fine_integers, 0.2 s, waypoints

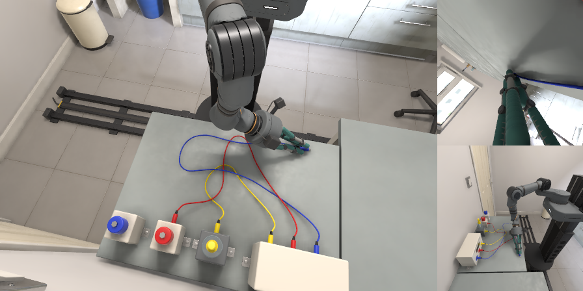R 395 294 21, -11 83 -55, 9 -55 -83, 15. Base. Camera 769 105 722, -41 -9 -91, -22 97 0
39533,29367,2071,-21520,-1650,623,1519,0,0,0

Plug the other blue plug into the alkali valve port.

39622,29162,4971,-21492,-1605,604,24,5,-3,-9
